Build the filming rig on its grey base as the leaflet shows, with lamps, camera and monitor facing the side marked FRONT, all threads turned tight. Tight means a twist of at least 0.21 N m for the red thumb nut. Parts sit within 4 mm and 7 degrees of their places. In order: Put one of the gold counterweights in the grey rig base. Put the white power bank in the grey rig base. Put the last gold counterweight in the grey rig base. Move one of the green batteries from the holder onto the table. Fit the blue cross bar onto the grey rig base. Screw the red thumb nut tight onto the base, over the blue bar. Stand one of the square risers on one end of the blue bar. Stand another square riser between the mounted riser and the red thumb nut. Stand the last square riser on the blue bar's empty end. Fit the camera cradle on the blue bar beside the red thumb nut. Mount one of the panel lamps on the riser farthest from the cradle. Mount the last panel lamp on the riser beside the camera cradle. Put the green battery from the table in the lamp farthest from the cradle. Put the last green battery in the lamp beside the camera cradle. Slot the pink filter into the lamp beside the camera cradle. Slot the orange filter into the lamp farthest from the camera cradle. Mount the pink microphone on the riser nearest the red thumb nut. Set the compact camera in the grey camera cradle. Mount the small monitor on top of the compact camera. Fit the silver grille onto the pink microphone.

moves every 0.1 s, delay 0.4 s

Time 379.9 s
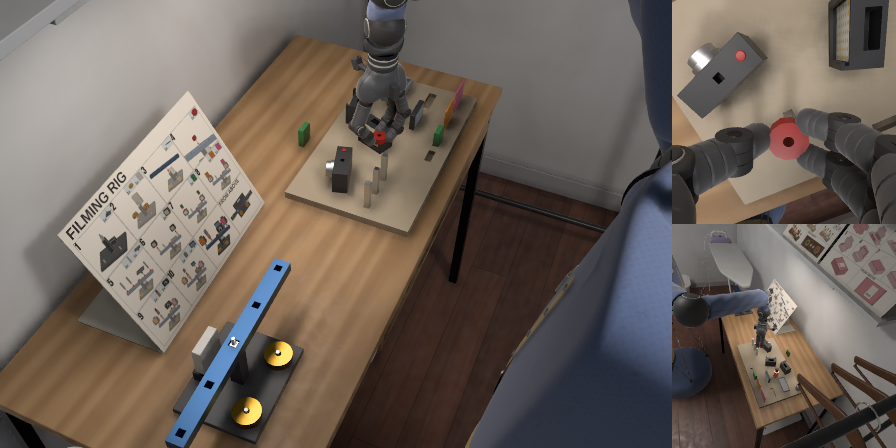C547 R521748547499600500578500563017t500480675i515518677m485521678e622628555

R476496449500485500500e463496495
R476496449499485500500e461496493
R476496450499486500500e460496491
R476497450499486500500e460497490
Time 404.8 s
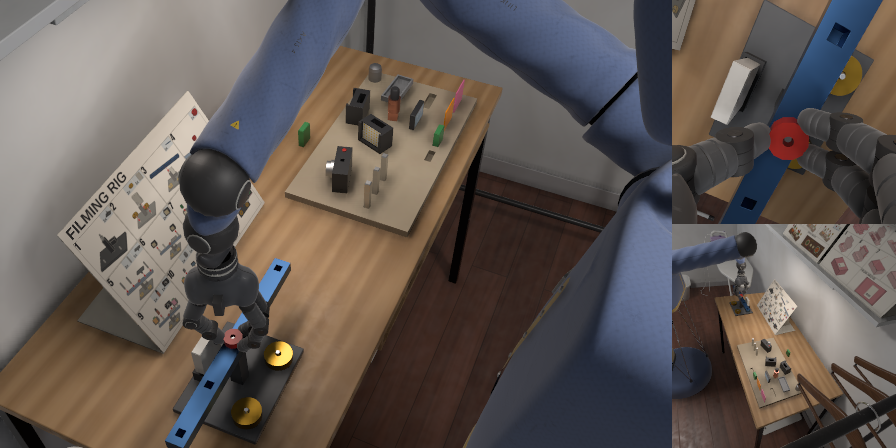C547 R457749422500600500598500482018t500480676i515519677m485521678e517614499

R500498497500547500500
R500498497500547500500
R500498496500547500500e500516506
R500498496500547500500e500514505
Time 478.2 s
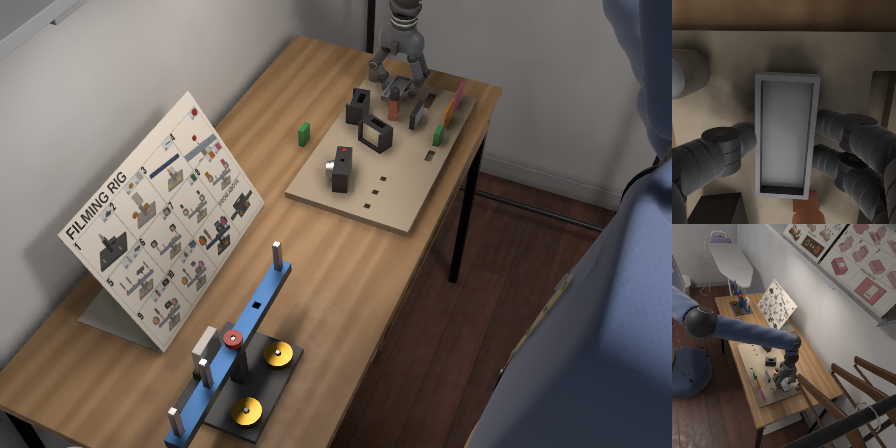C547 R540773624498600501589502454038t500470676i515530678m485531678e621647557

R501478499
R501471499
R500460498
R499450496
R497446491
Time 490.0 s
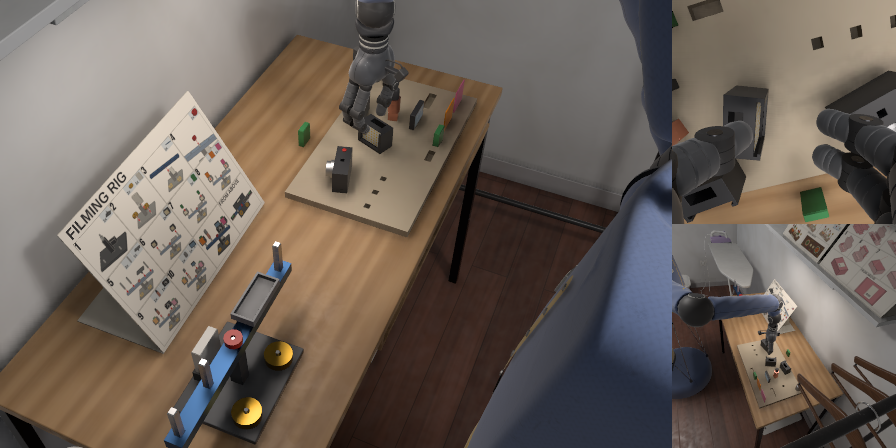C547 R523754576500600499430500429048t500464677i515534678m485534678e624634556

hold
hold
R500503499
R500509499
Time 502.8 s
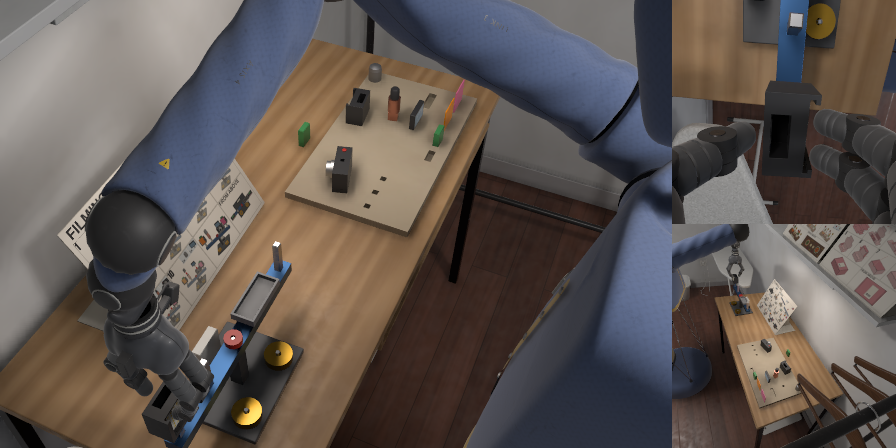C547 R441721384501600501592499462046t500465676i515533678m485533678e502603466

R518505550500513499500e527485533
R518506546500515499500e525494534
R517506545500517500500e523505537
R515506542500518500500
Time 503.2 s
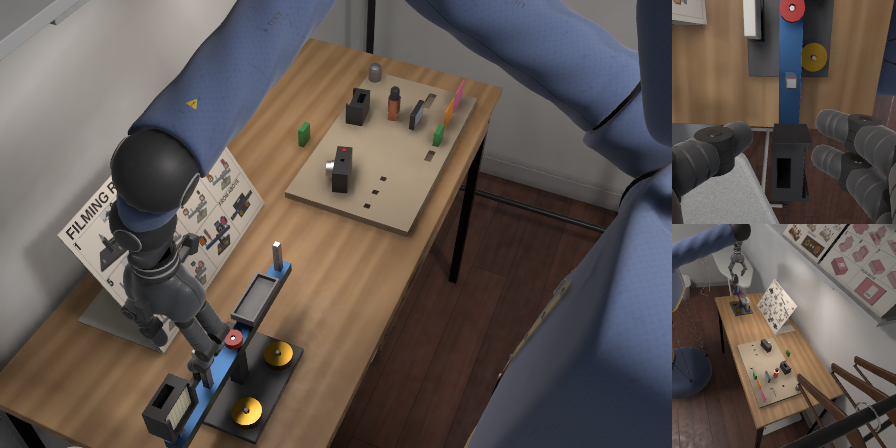C547 R448718405500600500587500451047t500464676i515534678m485534678e512598482

R513506539500518500500
R513506537501518499500
R512505536501518499500
R512505535501518500500e522508527
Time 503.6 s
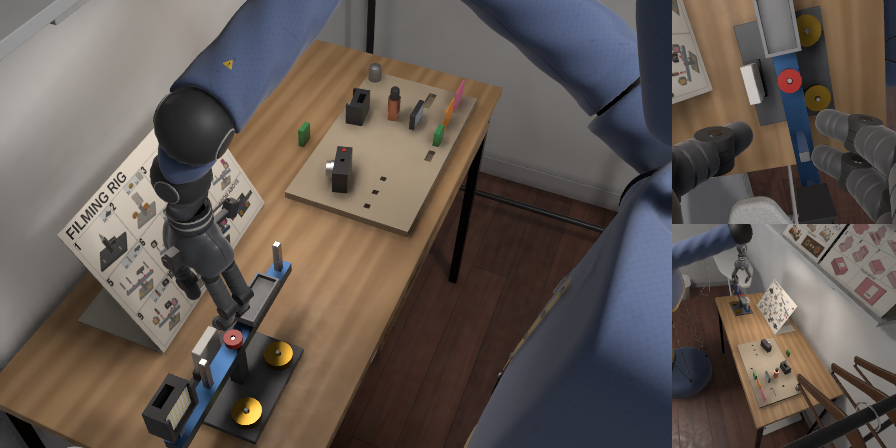C547 R454721422500600500574500432047t500464676i515534678m485534678e524597498

R513505535500518500500e523507525
R513504536500518500500
R513505537501518500500
R513505536501518499500
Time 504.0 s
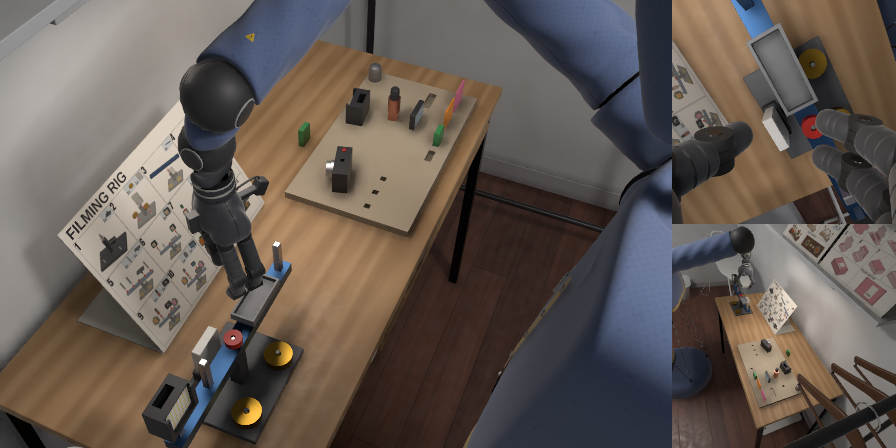C547 R460724439501600500552500415047t500464676i515534678m485534678e533601511

R513505535500518499500
R512505535500518500500e525509522
R513505536501518500500e525507520
R513505536501518500500e526509520
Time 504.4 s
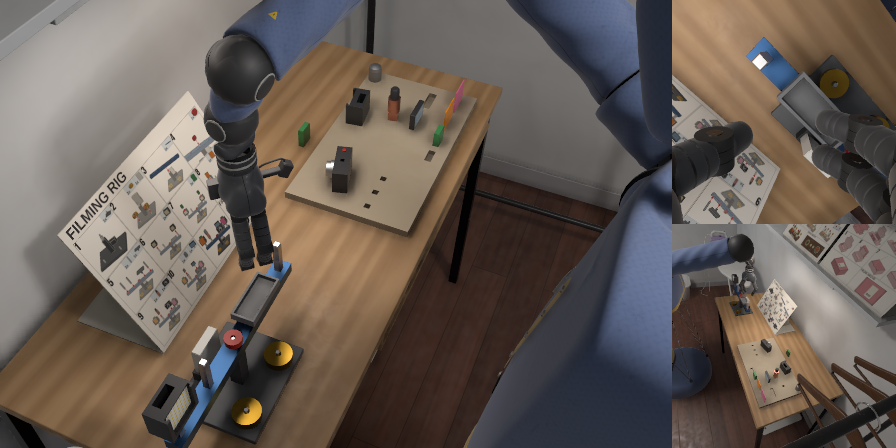C547 R466726456501600500526499404047t500464676i515534678m485534678e544605522

R513505536501518500500e526510519
R512504536501518500500e526510518
R512505536500518500500e525511517
R513506535500518500500e526509516
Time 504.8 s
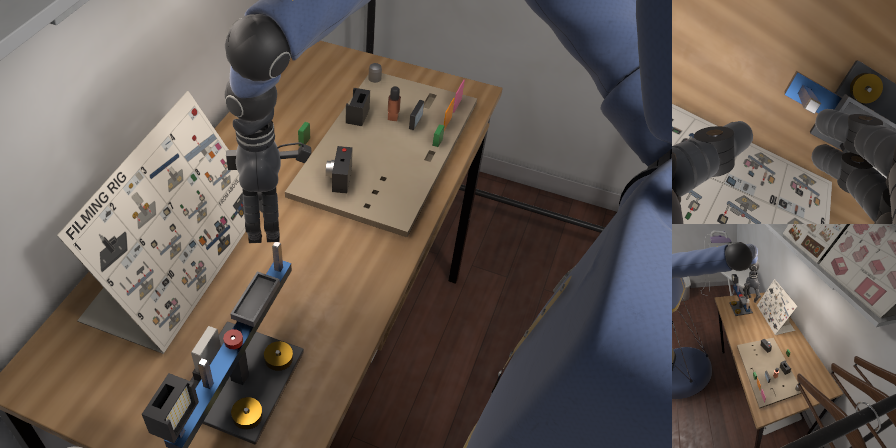C547 R471729473501600499499499400047t500464676i515534678m485534678e556609531

R513505536501518500500e524500511
R513504536501518500500e522494507
R513504535501518500500e523498509
R513504536500518500500e524507511
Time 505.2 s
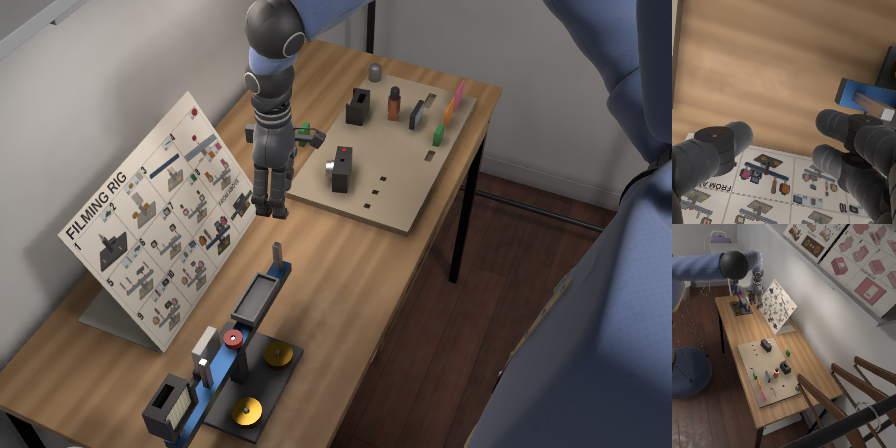C547 R478732492500600499468499405047t500464676i515534678m485534678e568612539

R513505537500518500500e524511512
R513505537501518500500e522511511
R512505536501518500500e521510510
R512505535501518500500
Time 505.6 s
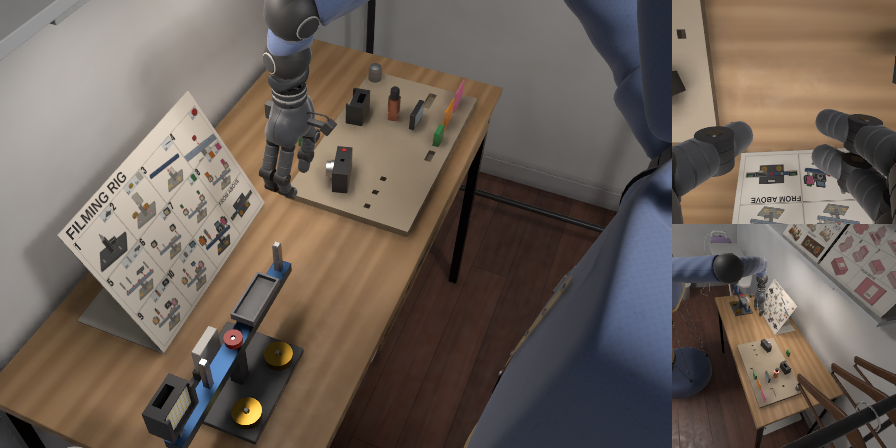C547 R483734506500600499446499416047t500464676i515534678m485534678e578611543

R512504535501518500500
R513504536501518500500
R513505536501518500500e518510507
R513505536501518500500e517509506
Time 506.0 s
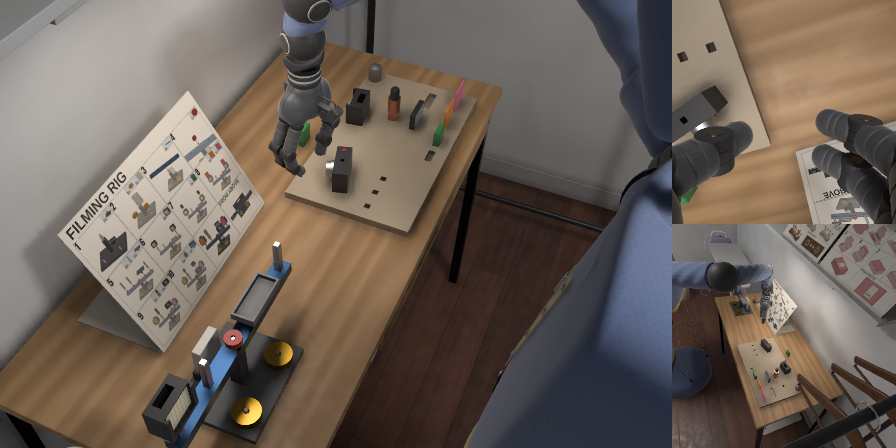C547 R488737523500600499425499434047t500464676i515534678m485534678e588615547

R512504536501519500500e516510506
R513505536500518500500e515512506
R513505536500518500500e513510505
R513505536501518500500
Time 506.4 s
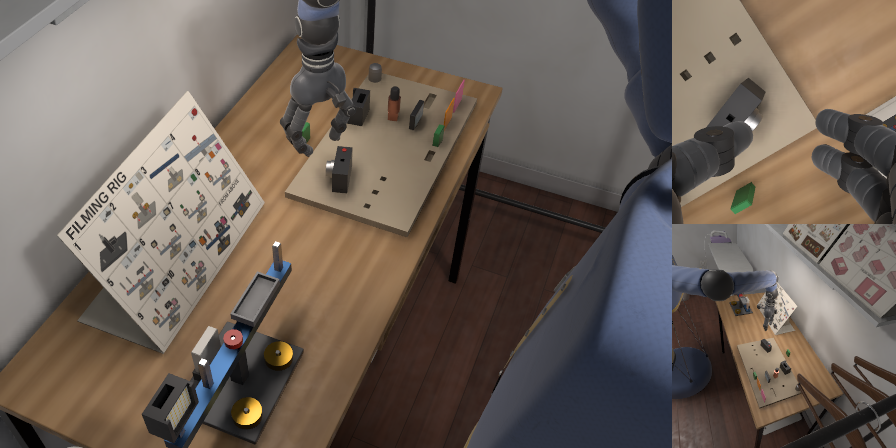C547 R494740540500600499409499458047t500464676i515534678m485534678e597619550

R512504537501518500500
R513505539501518500500
R515505541501518500500e509510503
R516506545501517500500e508510503
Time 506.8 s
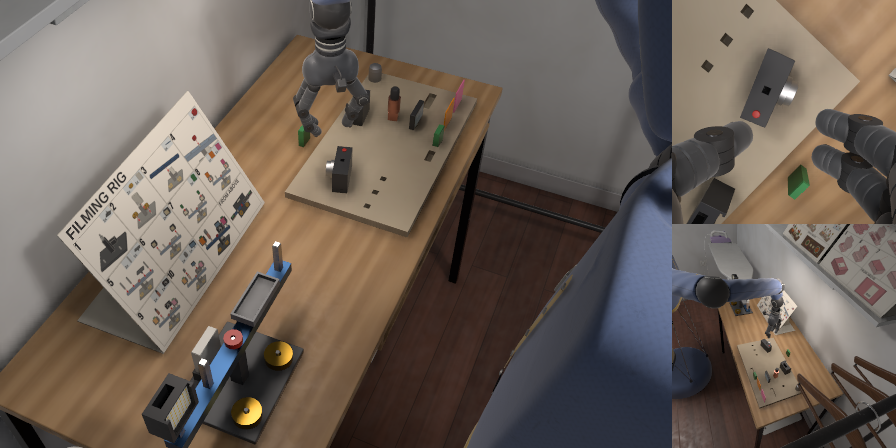C547 R500743557500600499401500485047t500464676i515534678m485534678e604623553

R516506548501515500500e505511503
R516507548501512500500e502510502
R516509547501509500500e499512502
R516512544501506500500e496513502
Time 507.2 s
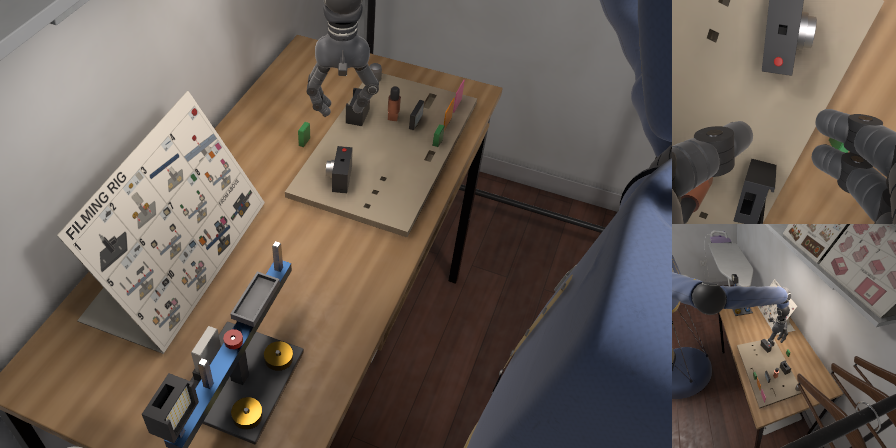C547 R506746576500600499401500512047t500464676i515534678m485534678e608627554

R514515539502504500500e495519503
R509515525
R504513511
R501506503
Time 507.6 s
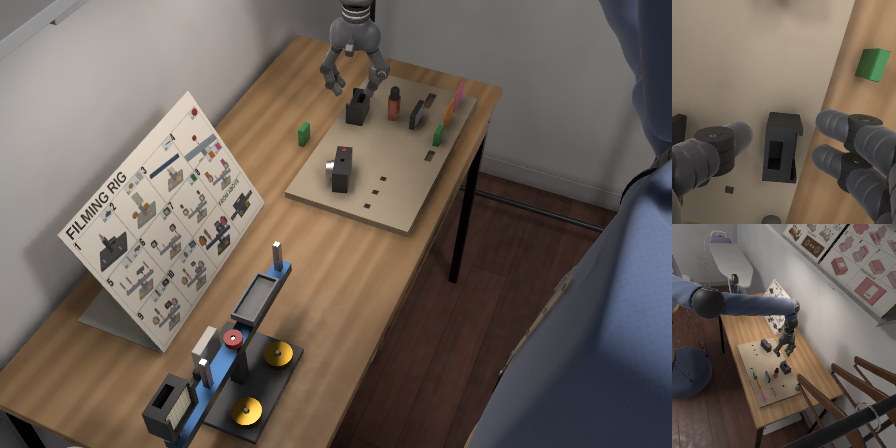C547 R513751597500600499404500527047t500464676i515534678m485534678e609631555

hold
hold
hold
hold
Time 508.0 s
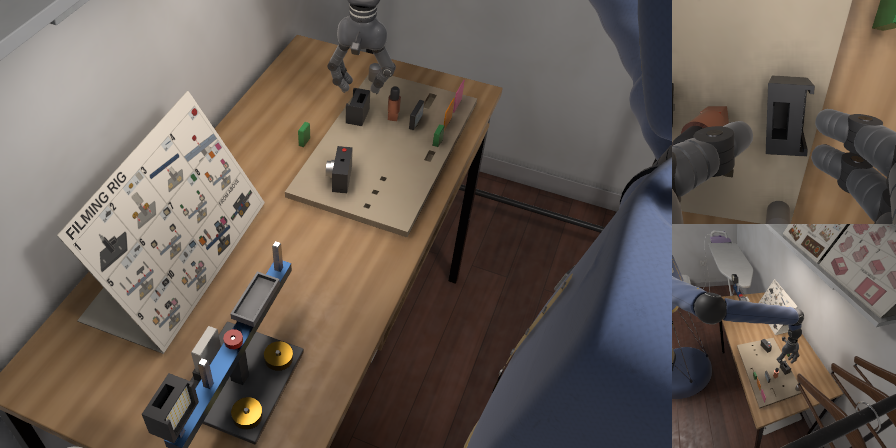C547 R516757605500600500404500528047t500464676i515534678m485534678e608636556

hold
R500498497
R499498497
hold
hold
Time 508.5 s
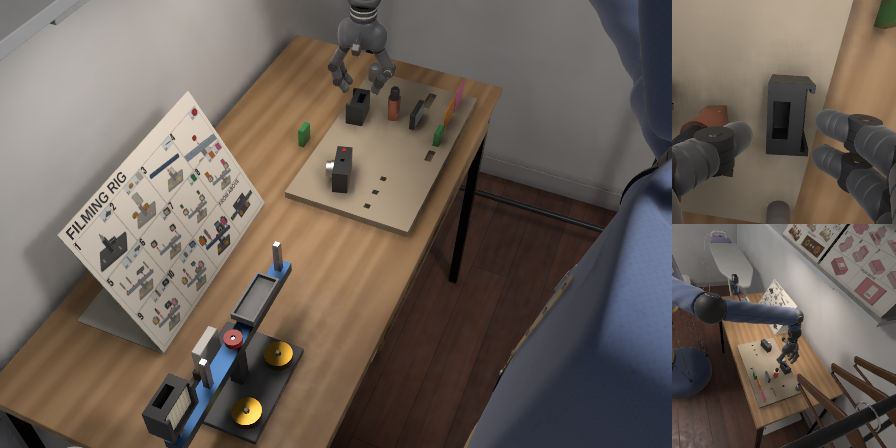C547 R516757605500600500404500528047t500464676i515534678m485534678e609636556

hold
R500503498
R500508498
R500516498
R500521498
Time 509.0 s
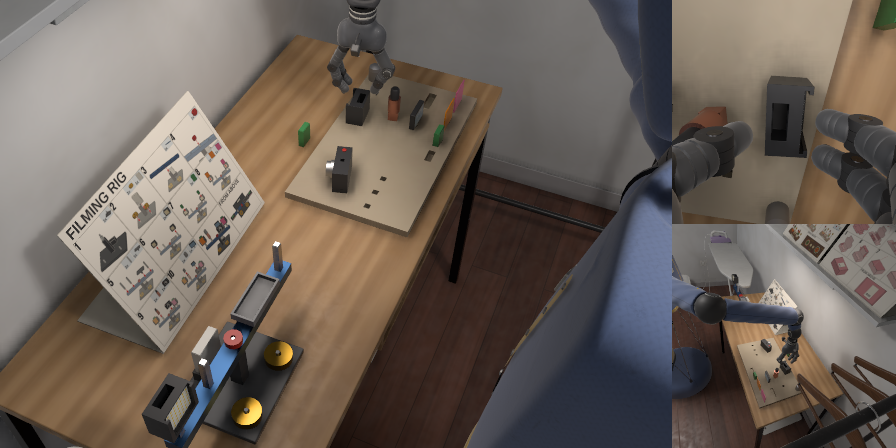C547 R516757605500600500404500528047t500464676i515534678m485534678e608636556

R500518498
R500510498
R500504498
hold
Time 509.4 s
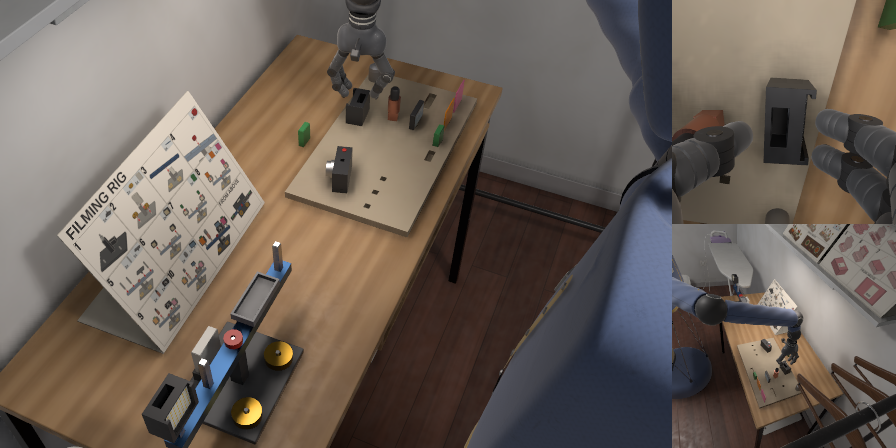C547 R516763605500600500404500528047t500464676i515534678m485534678e607640556

hold
Rt500503500i500497500m500496500
Rt500511500i500489500m500488500
Rt500511500
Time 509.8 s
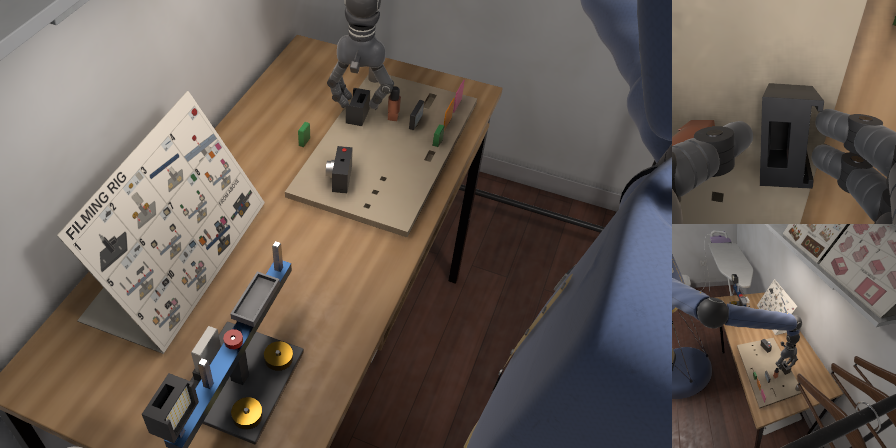C547 R515768604500600500404500528047t500464676i515534678m485534678e607642556

Rt500504500i500498500m500499500
Rt500504499i500498499m500497499
Rt500511496i500492497m500491497
Rt500518493i500486495m500485495
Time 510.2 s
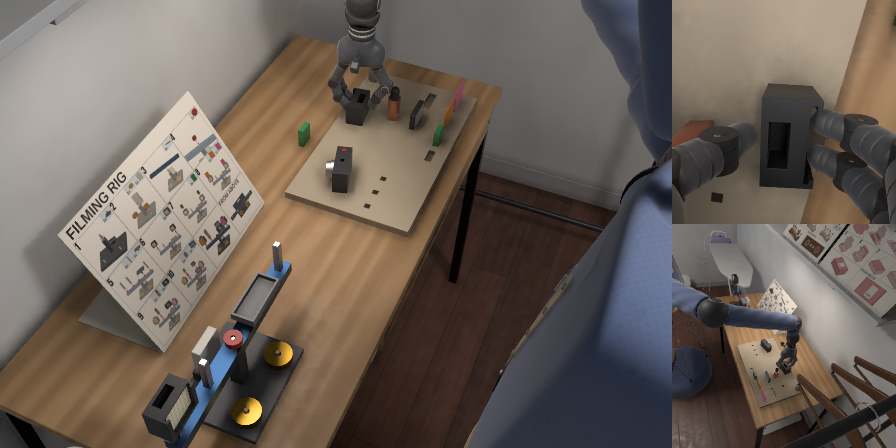C547 R515768604500600500404500528031t500472676i515526678m485526678e607642556

hold
Rt500517494i500485496m500485495
hold
Ri500486496
Rt500517494
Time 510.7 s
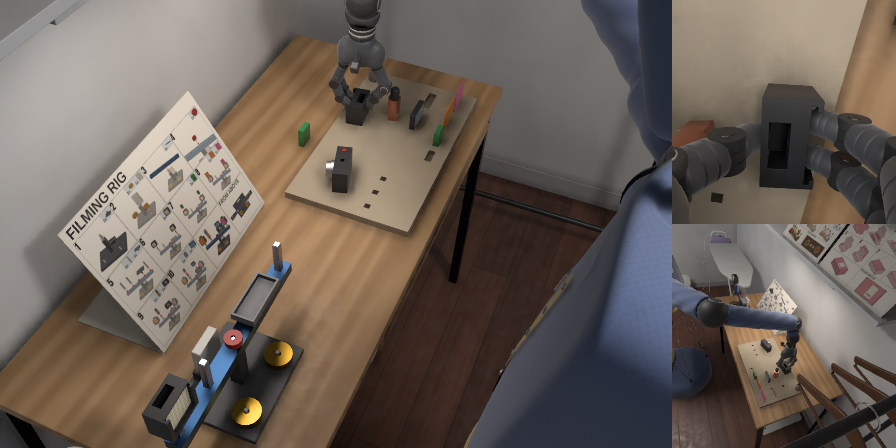C547 R515768604500600500404500528028t500474675i515525677m485525678e607642556

hold
hold
hold
R501497499
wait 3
R500490498
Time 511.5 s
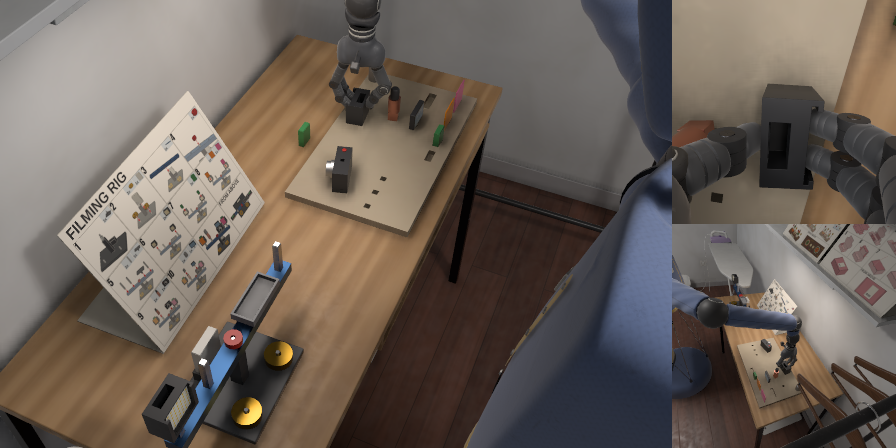C547 R516768605500600500404500528028t500474676i515525677m485525678e607642556

R499482494500499500500
R495475481500497500500e499489499
R492472468500493500500e500483498
R489474462500488500500
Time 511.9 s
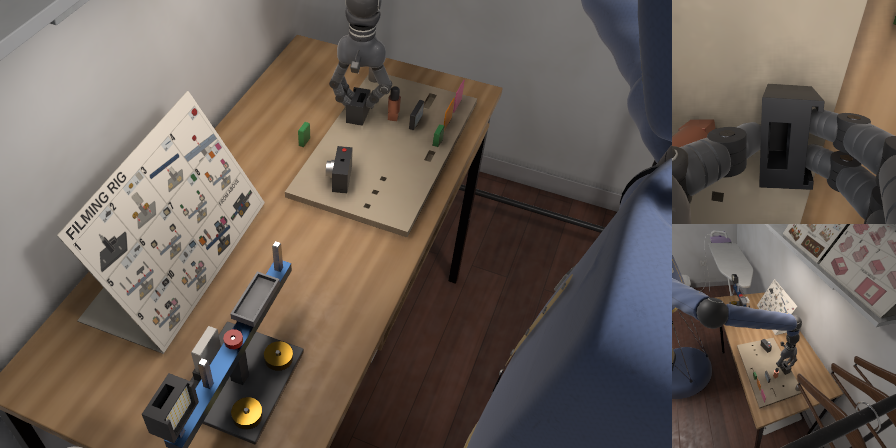C547 R515765604500600500404499528028t500474676i515525677m485525678e608642556

R489481460500485499500
R490486464499483499500
R491489468499482500500
R493490472499482500500
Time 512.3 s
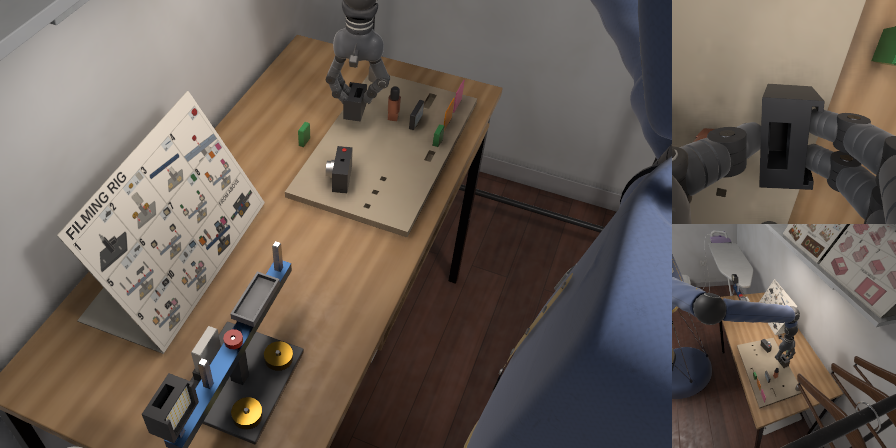C547 R512755591499600501401499515028t500474676i515525677m485525678e610635556

R493490473499482500500e494492498
R493490474500482500500
R493491474500482500500
R493491475499482500500
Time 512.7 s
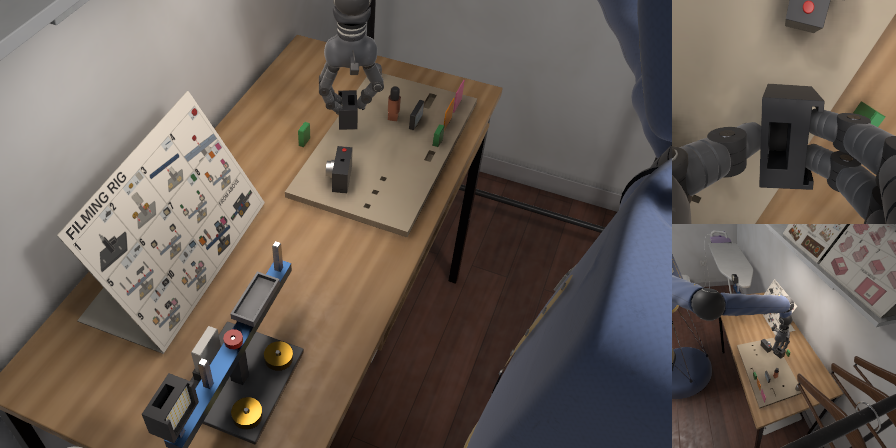C547 R508752579500600500400500491028t500474676i515525677m485525678e610631555

R493491475499482500500
R494491475500482499500
R494491475500482499500e491492497
R493490475500482500500e492492497
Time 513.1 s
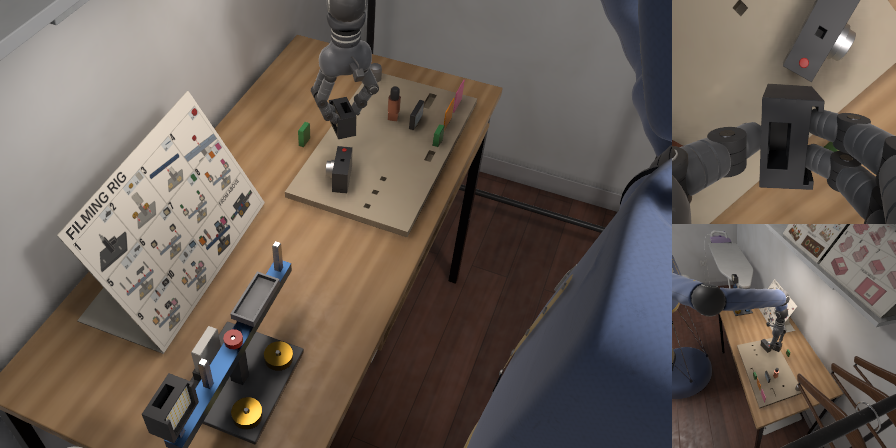C547 R505748568499600500407499464028t500474676i515525677m485525678e608627554

R493490475500482500500e492492497
R493491474499482500500e491493497
R493492475499482500500e491494497
R493491475500482500500
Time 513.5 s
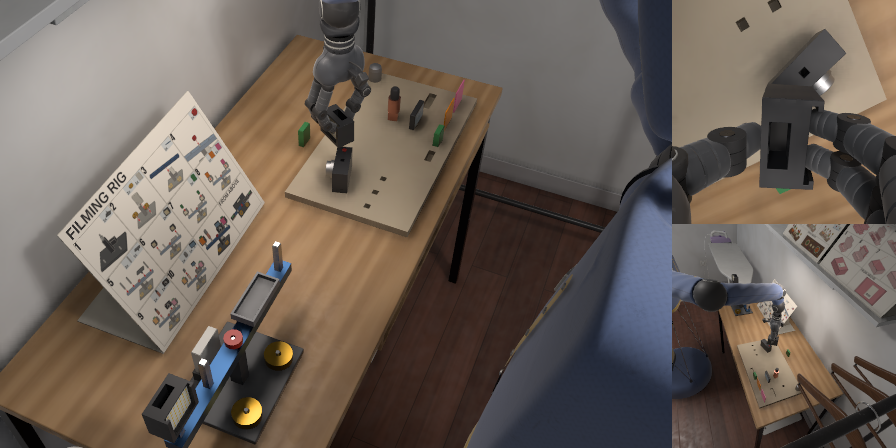C547 R501744557500600501423500437028t500474676i515525677m485525678e605623553

R493490475500482500500
R493490474499483500500
R494491475499483500500
R494492475500482500500e490493496
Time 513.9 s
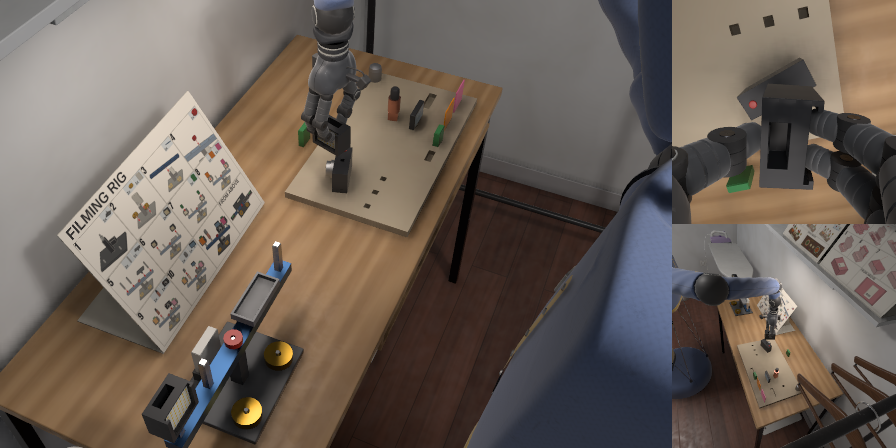C547 R499742547500600500440500420028t500474675i515525677m485525678e601619551

R493491475500482500500e488491495
R493490474500482500500e488492495
R493491475500482500500e489493495
R494492475500482500500e489493495
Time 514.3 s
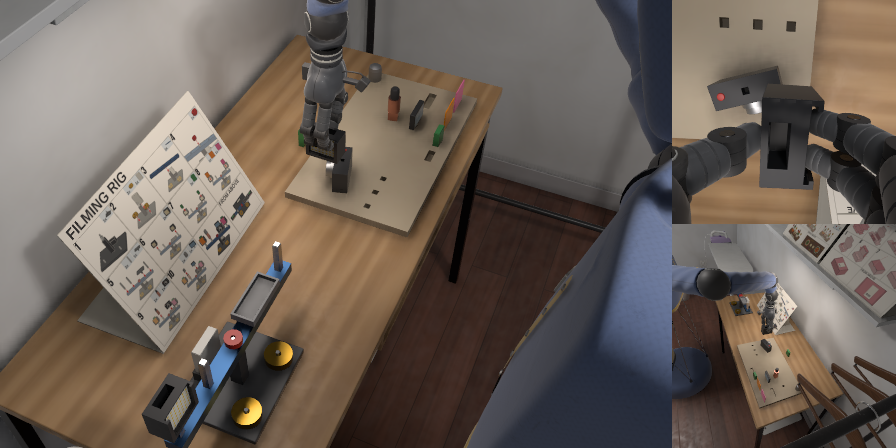C547 R496739537500600500464500407028t500474675i515525677m485525678e598615549

R493491475500482500500
R493490475499482500500
R493491475499482500500
R493491475500482500500
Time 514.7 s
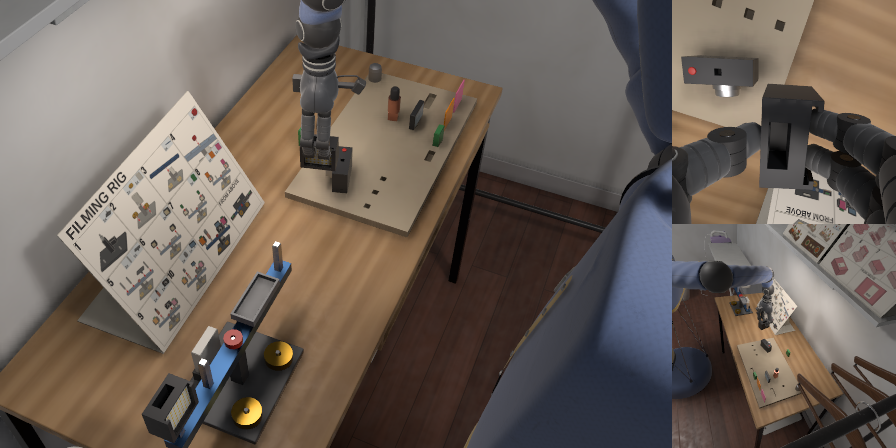C547 R492735526500600500492500400028t500474675i515525677m485525678e592611547

R493491474500482500500
R493491474500482500500e486491492
R493491475500483500500e487490492
R494491475500482500500e487492492
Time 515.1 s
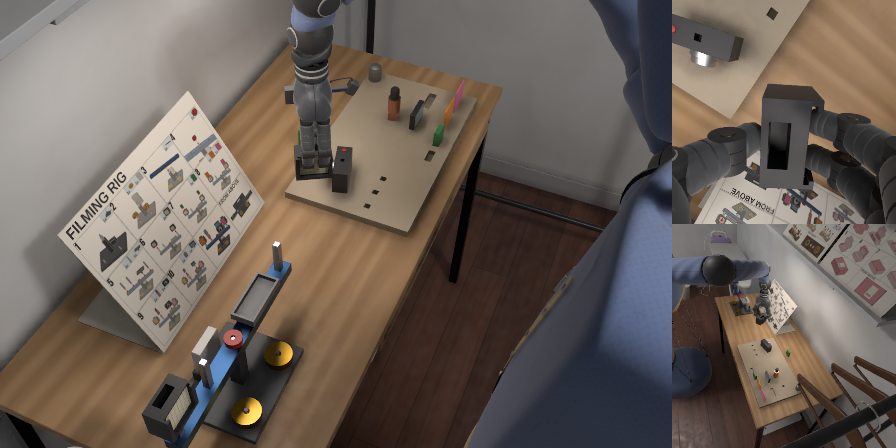C547 R489732515500600500520500402028t500474675i515525677m485525678e587607544

R494491475500482500500e487493492
R493491475499482500500e487493492
R493491475499482500500
R493491475500482500500
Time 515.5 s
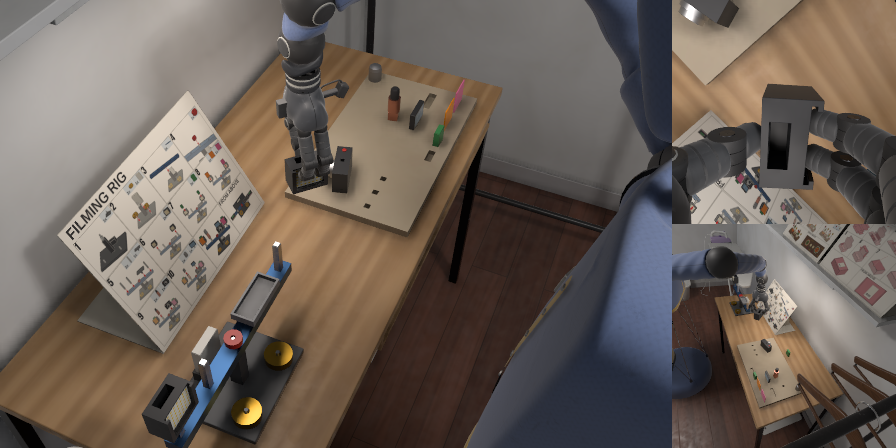C547 R486729505500600500546500411028t500474675i515525677m485525678e581602540

R493491474500482500500
R493490472500483500500
R492490470500483500500
R490489465500482500500e480489485
